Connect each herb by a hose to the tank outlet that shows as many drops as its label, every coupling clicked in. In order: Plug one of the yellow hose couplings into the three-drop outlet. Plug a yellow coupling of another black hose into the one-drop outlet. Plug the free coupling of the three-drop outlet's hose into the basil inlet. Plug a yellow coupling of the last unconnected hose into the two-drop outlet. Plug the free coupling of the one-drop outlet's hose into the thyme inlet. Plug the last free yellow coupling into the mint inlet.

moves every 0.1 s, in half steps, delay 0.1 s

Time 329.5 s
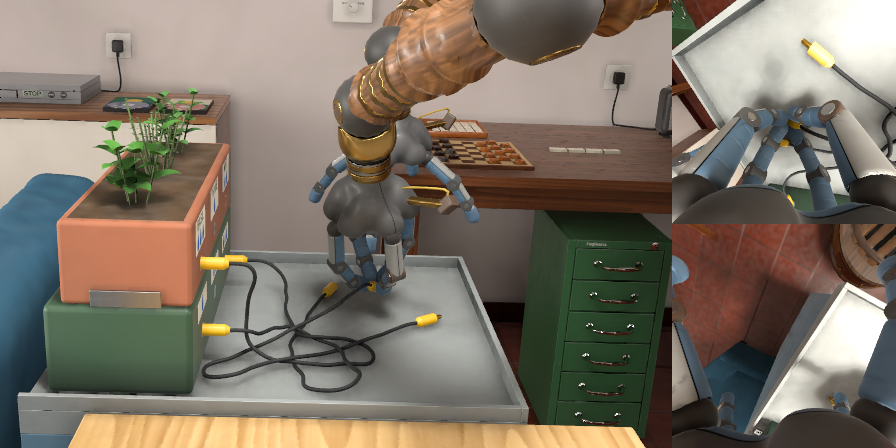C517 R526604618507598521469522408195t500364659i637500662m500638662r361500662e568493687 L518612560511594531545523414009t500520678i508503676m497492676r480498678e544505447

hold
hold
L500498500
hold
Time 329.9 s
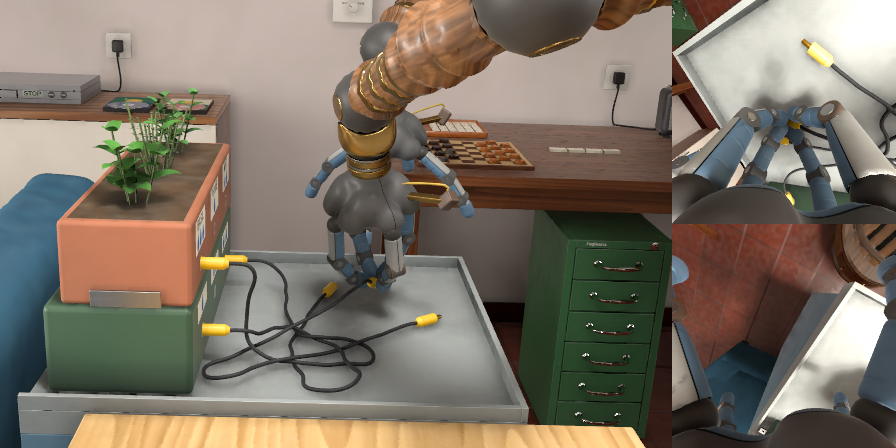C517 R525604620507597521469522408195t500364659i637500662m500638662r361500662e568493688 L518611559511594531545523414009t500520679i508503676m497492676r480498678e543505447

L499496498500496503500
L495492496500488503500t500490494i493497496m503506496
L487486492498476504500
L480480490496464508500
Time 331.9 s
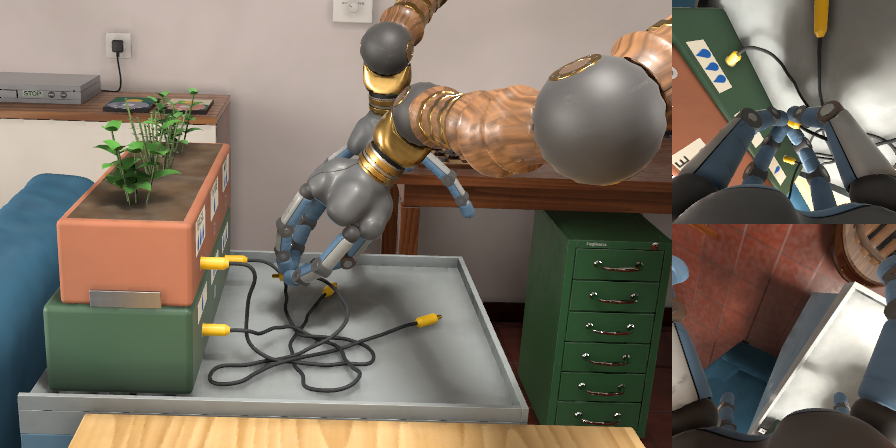C517 R525604620507597521469522408195t500364659i637500662m500638662r361500662e568492688 L486605545437577509571553545007t500519678i507503676m497493676r480498679e561537440

L467522489521466519500e534570520
L464518492515474514500
L465512496509486508500
L469510498504494505500
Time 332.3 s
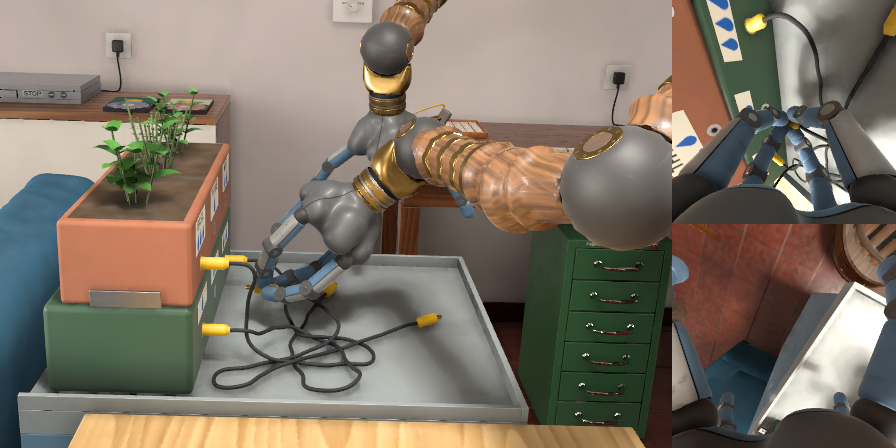C517 R525604620507597521469522408195t500364659i637500662m500638662r361500662e568493688 L477609542427568504552552567007t500519678i507503676m497493676r480498679e566548444

L477506499t500491495i492497495m503508495r512508494
L487502499t500492496i493497496m503506496r510507495
L496498501i494497496r509507495
Lt500491495m504506497
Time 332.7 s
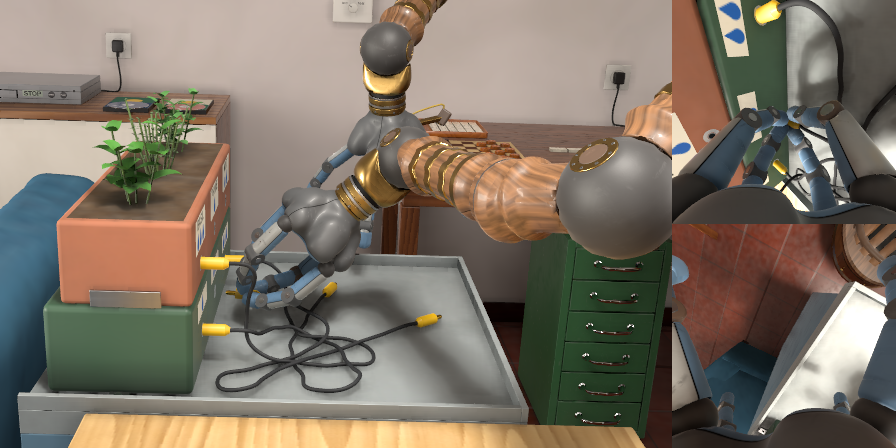C517 R525604620507597521469522408195t500364659i637500662m500638662r361500662e568493688 L472611542426567503550553569008t500520678i507503676m496493676r480498679e566549445

hold
hold
L496498501501498502500e492496509
L491498502501496502500
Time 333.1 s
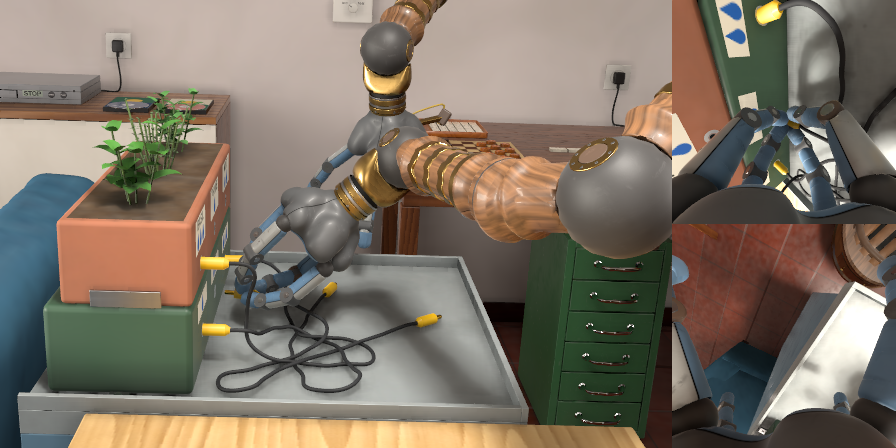C517 R525604620507597521469522408195t500364659i637500662m500638662r361500662e568493688 L472611542426567503550553569007t500519678i508503676m497493676r480498679e565548445

L490496500500496500500
L490496500499496498500
L490496500500496500500
L493498500
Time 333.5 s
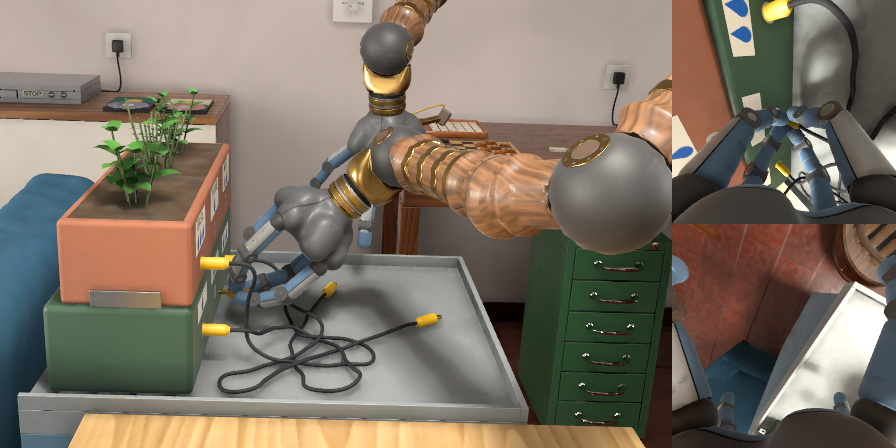C517 R525604620507597521469522408195t500364659i637500662m500638662r361500662e568493688 L469610542426567501548553570007t500519678i508503676m497493676r480498679e564548448

L493498500
L492496499
L493498500i493497496m504507496r511506494
L496498501t500490494i491497495m504508495r513506493
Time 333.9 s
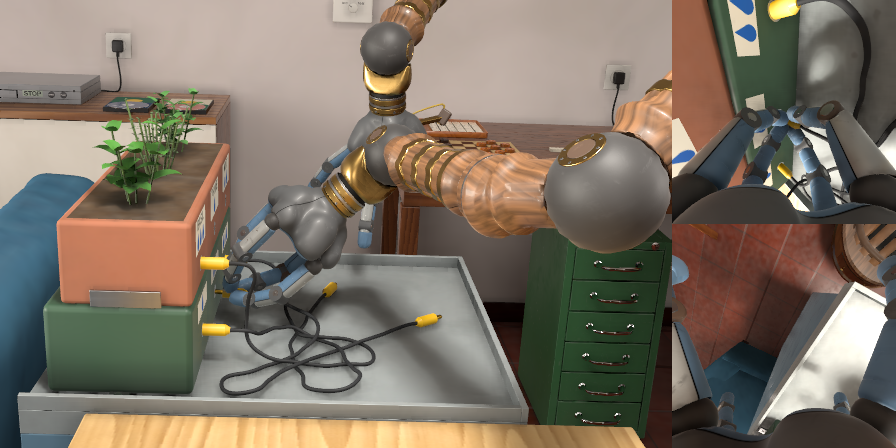C517 R525604620507597521469522408195t500364659i637500662m500638662r361500662e568493688 L468610542426567500548552571007t500519678i507503676m496493676r479499679e563549448

Lt500489494i490497494m504510494r515506492
Lt500488493i489497493m504510493
L497498500500500503500t500486492i486497491m504513491r519507489
L497500500498500511500t500482489i480497486m504520486r525507484
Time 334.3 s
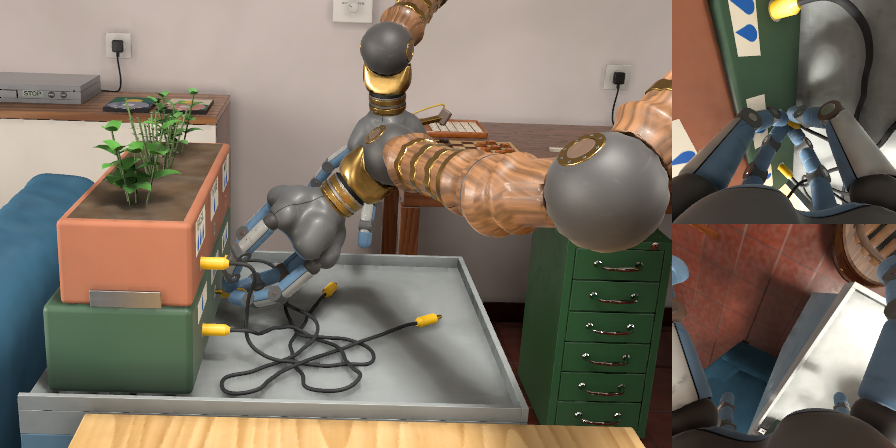C517 R525604620507597521469522408195t500364659i637500662m500638662r361500662e568493687 L468610542426567500547553571007t500519678i507503676m496493676r479499679e563549448

L496500498500500520500i480497485m504520486r526507484e512516503
L496500498501498524500m504520486
L494498499500498527500i481496486
L492498499500498527500
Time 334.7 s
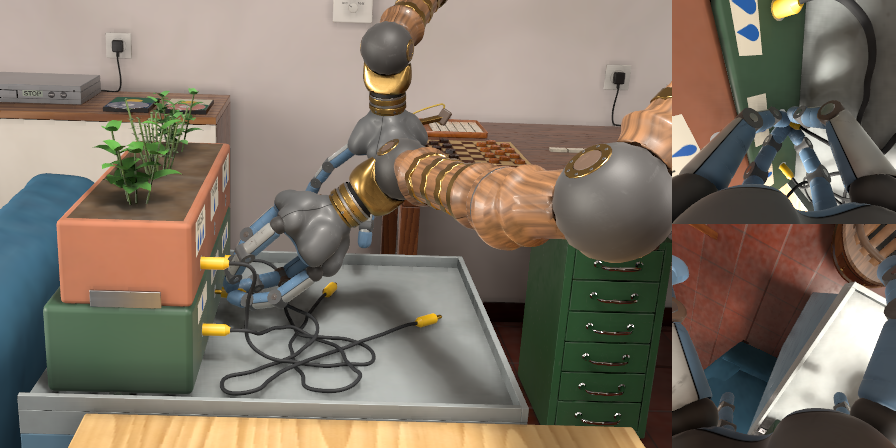C517 R525604620507597521469522408195t500364659i637500662m500638662r361500662e568493688 L468610542417556499539559571005t500519677i505504674m495495674r480499678e568554449

L490498497500500527500e513520508
hold
L493498498500500507500
hold
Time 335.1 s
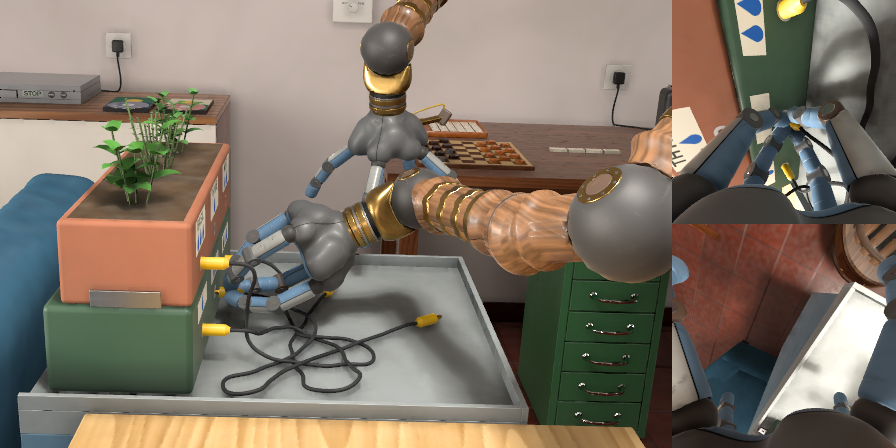C517 R526604620507597521469522408195t500364659i637500662m500638662r361500662e568493687 L467610542411545499531563571004t500519677i505505674m495495674r480499678e570556449

hold
L496496498t500487493i486496491m504514491r520504489
L500496497t500495498i495499497m501505497r507502497
Lt500501500i501500500m500499500r499500500
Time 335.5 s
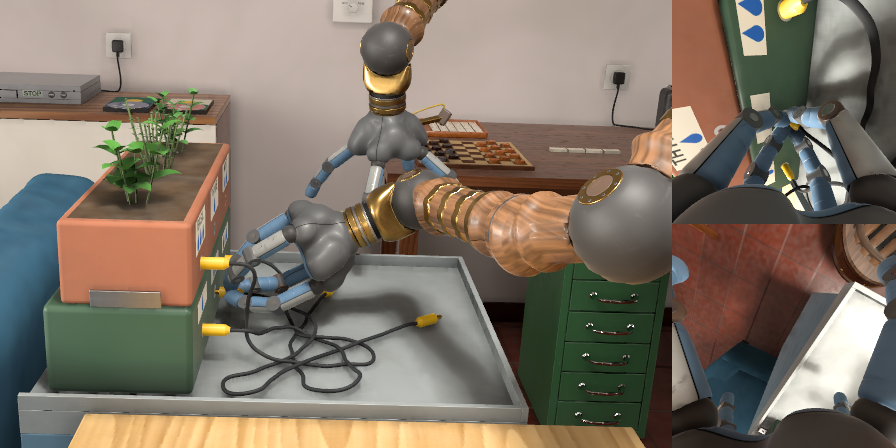C517 R525604620507597521469522408195t500364659i637500662m500638662r361500662e568493687 L468610542411545499531563571005t500519678i505505675m495495674r480499678e570556449

Lt500501500i501500500m500499500
Lt500502499i502500499m500498499r499500499
L502500499t500502499i502500499m500498499r499501499
Lr499501499
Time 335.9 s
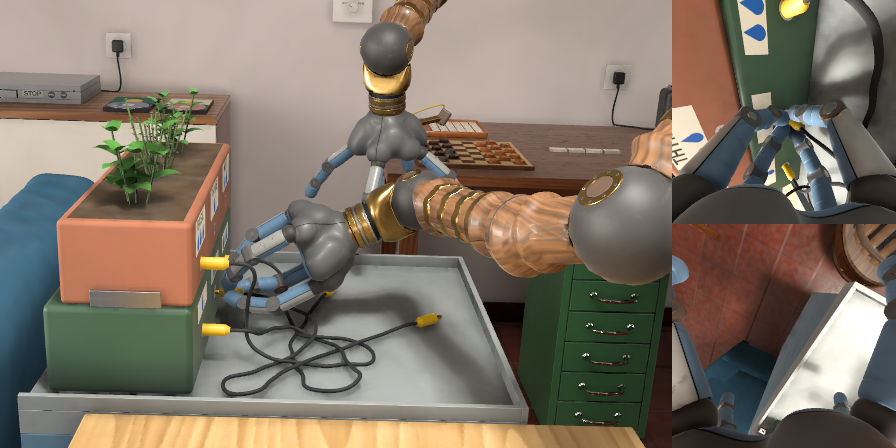C517 R525604620507597521469522408195t500364659i637500662m500638662r361500662e568493688 L467610542410544499530563571010t500522677i508505674m494492674r477499678e570557449

L504500499500500503500m500499500r499501500
L518504501500500507500
L534510502500500510500t500503502i509495505m506491505r501501501
L541514502499500513500r503501501e522522503
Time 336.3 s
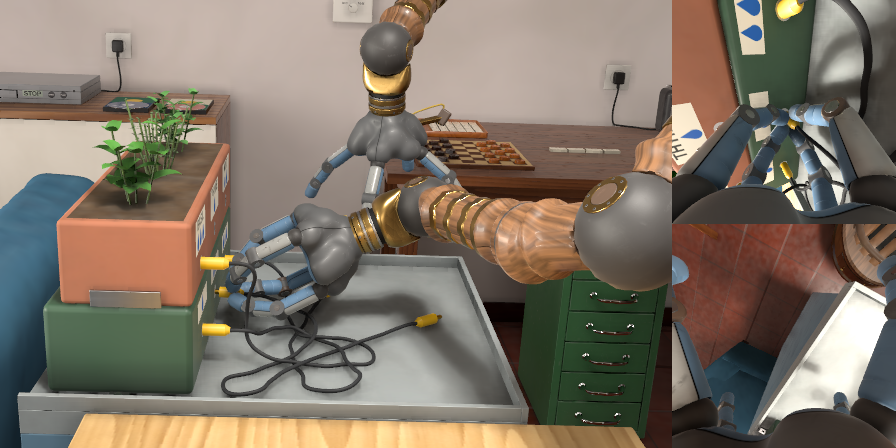C517 R525604620507597521469522408195t500364659i637500662m500638662r361500662e568493688 L471611542408540499528565571014t500523678i510504675m496490675r476499678e573559449

L538514502501500514500r504501500e520520503
L526510501500500510500t500501500r505500500
Lt500494497i492500496m500507496r508500496
Lt500482491i476500485m500523486r522500486
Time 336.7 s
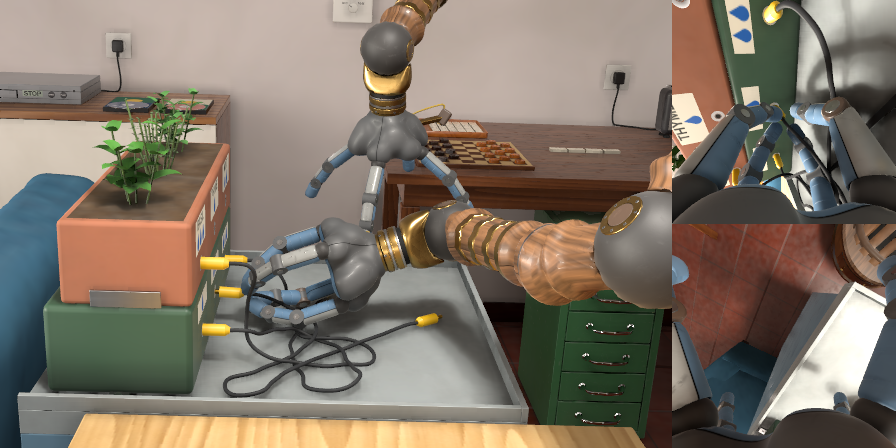C517 R525604620507597521469522408195t500364659i637500662m500638662r361500662e568493688 L476613542406534499523566571021t500525678i516500678m500484678r482500678e577562448

Lt500496501i499500501m500501501r503500501
Lt500501503i502499504m500498504
Lt500503504i506499503m500492504r492499504
Lt500497501i504499501m500495501
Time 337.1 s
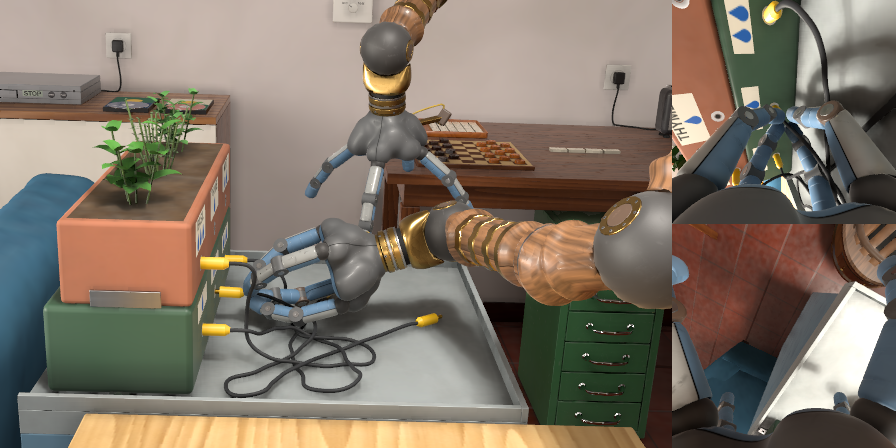C517 R525604620507597521469522408195t500364659i637500662m500638662r361500662e568493688 L476613542406534499523566571013t500519679i513500679m500487679r484500679e577562448

Lt500495500
Lt500495500
Lt500497499i495500498m500505498r505500498
Lt500490494i483500490m500517491r517500491
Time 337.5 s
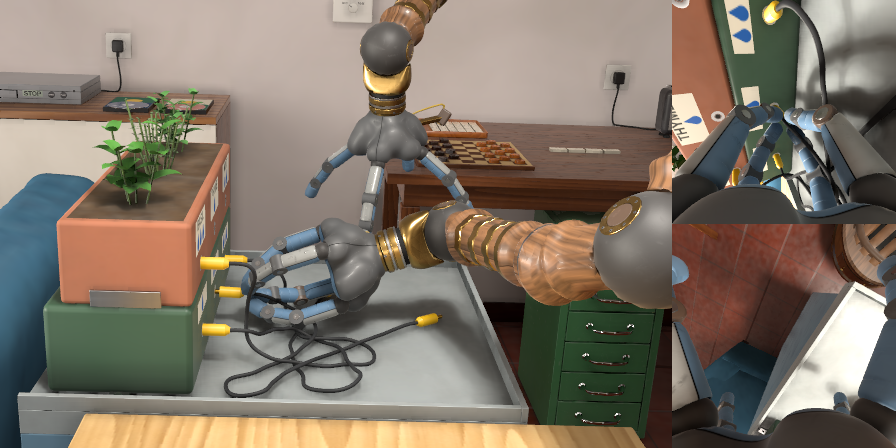C517 R525604620507597521469522408195t500364659i637500662m500638662r361500662e568493688 L476613542406534499523566571011t500514679i515500679m500484678r481500679e576562449

Lt500498500i498500500m500501500r502500500
Li500500502m500500502r501500502
Lt500496498i493500497m500506497r506500497
Lt500483489i475500483m500525484r524500484
Lt500473481i463500470m501537471r536500472
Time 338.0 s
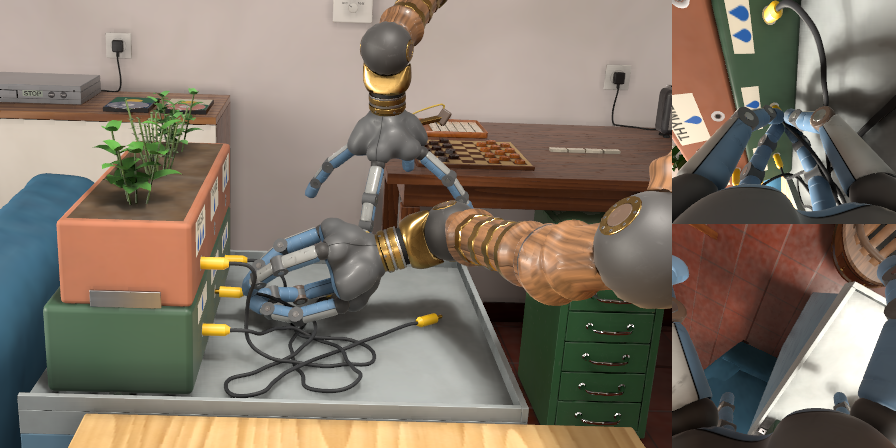C517 R525604620507597521469522408195t500364659i637500662m500638662r361500662e568493688 L476613542406534499523566571003t500511678i511500678m499489677r487500677e576562449

Lt500476483i466500473m500534474r533500475
Lt500475482i465501472m500535472r534500473
hold
Lt500476483i466501473r533501474
L503498500t500475482i465501472m500536471r534501473
L496498501i464501471m500537471r535501472
L488498501i464501470m500537470
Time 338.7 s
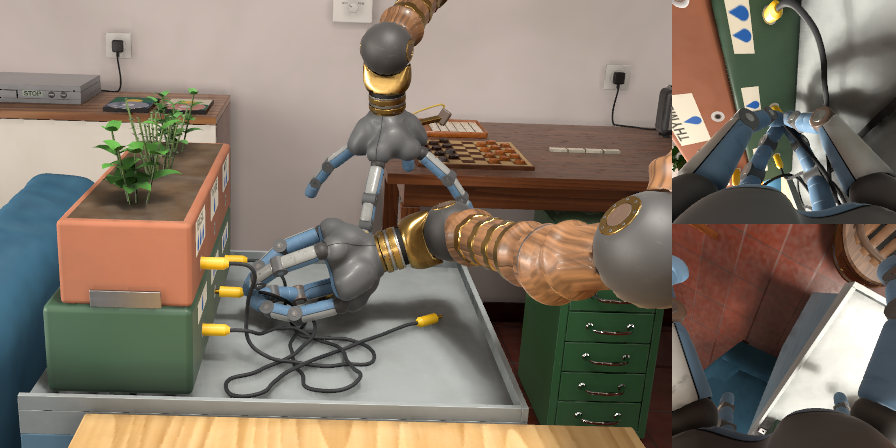C517 R525604620507597521469522408195t500364659i637500662m500638662r361500662e568493688 L475613543406534499523566571001t500510677i509499677m500489677r488500676e576562449

L483496500
L477496499t500478485i468501476m500533476r531500477
L473498497t500481488i473501481m501528481r526500482
L469500495t500485490i478501485m501523485r521500486
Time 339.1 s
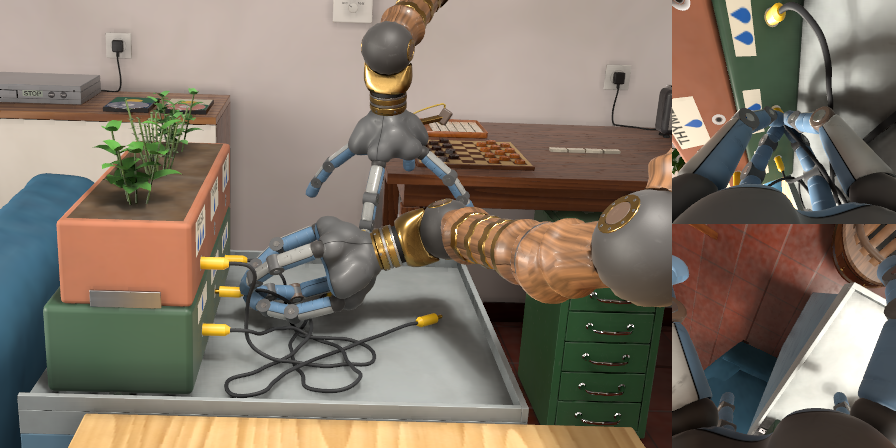C517 R526604620507597521469522408195t500364659i637500662m500638662r361500662e568493687 L474612543406534499523566571001t500510677i509499676m499490677r489500676e576562450

L472502496t500487492i481500488m501519488r518500489
Lt500490495i486500492m501515492r513500493
Lt500494497i492500496m501509495r507500496
Lt500497499i496500499m501504498r503500499
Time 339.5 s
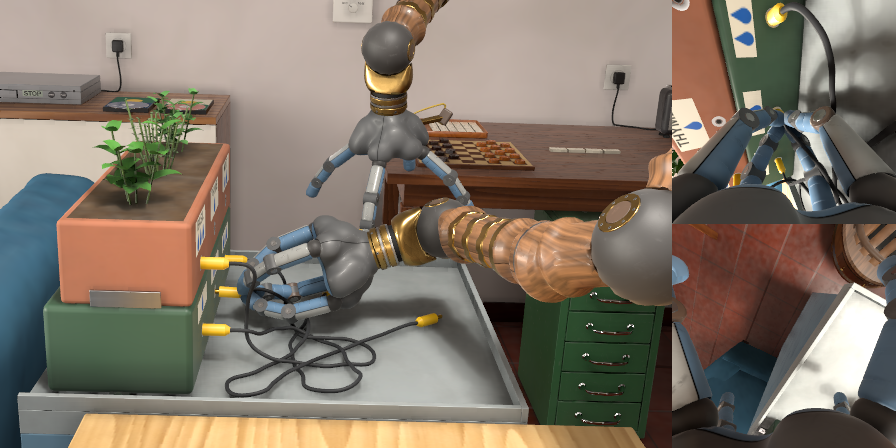C517 R526604620507597521469522408195t500364659i637500662m500638662r361500662e568493687 L473613543406534499524566571002t500511678i509500676m498490677r488501676e576562450

hold
Li496501498
L475500493
hold
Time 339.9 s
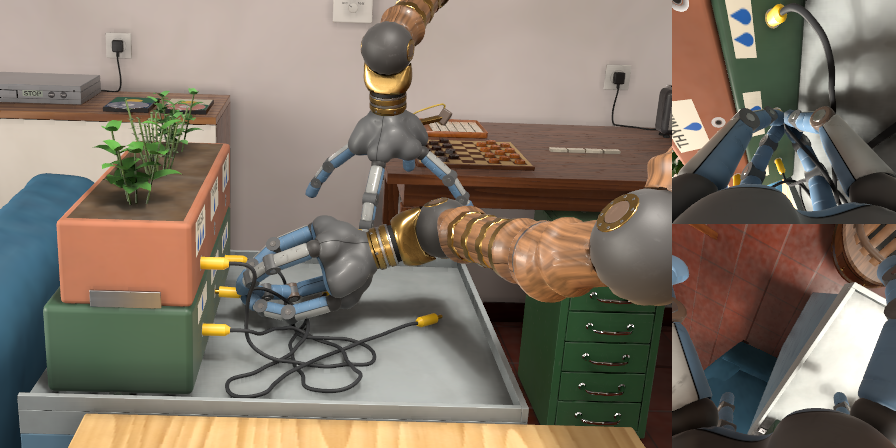C517 R526604620507597521469522408195t500364659i637500662m500638662r361500662e568493687 L473613544406534499524566571003t500511678i510500678m498489677r488501676e575562450

L473500490
L469502488e485490503
L468502486
L465502486
L465502486
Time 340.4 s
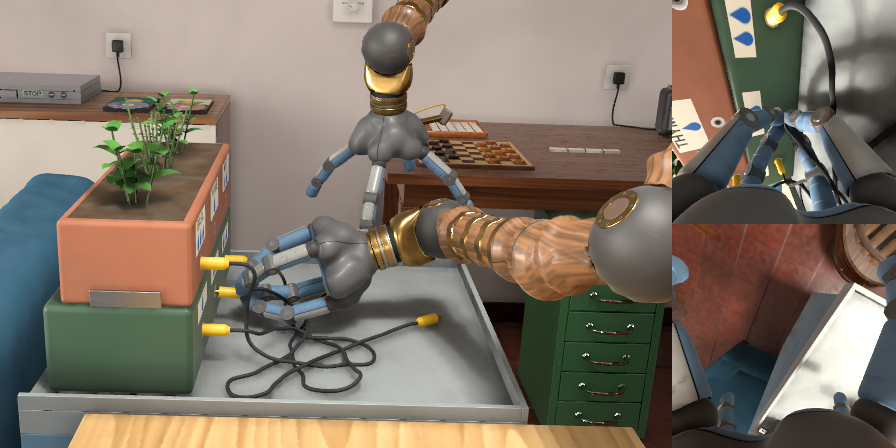C517 R526604620507597521469522408195t500364659i637500662m500638662r361500662e568493687 L473613543406535500524566571003t500511678i510500677m498489677r488502675e575562450

hold
hold
L462502486
L459504485
hold
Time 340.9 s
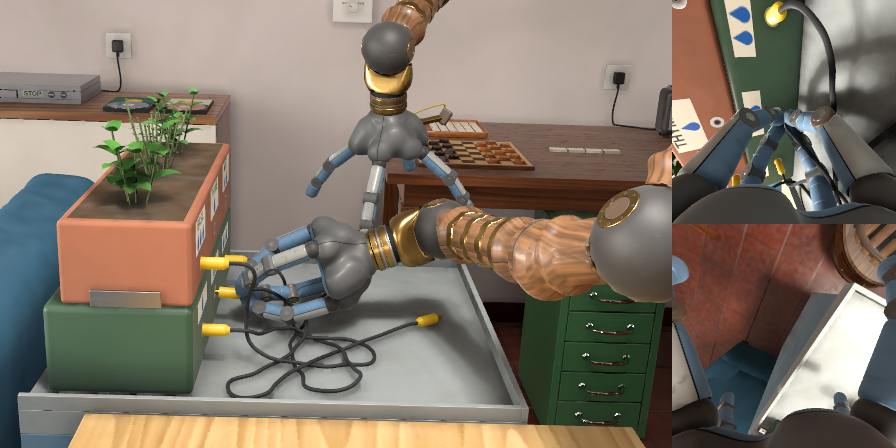C517 R526604620507597521469522408195t500364659i637500662m500638662r361500662e568493687 L473613543406535500524566571003t500512678i510501677m498489677r488502675e575561450

L459502485
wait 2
L457504485
L455504486
hold
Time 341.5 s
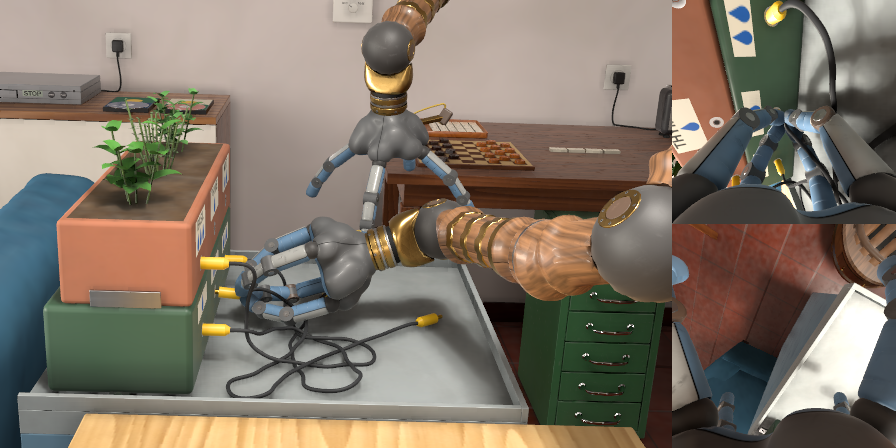C517 R526603620507597521469522408195t500364659i637500662m500638662r361500662e568493687 L473613543406535500524566571003t500512678i510501677m498489677r488503675e575562450

hold
L454502484
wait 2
L454502482
L456502480
L456502478
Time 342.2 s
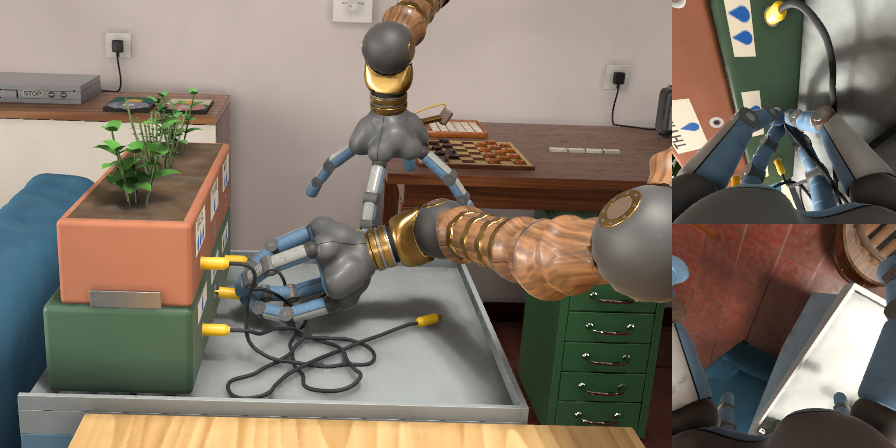C517 R526604620507597521469522408195t500364659i637500662m500638662r361500662e568493687 L472613543406535500525566571003t500512678i510501677m498489676r488503675e575561449

L458502476
hold
hold
L463500480
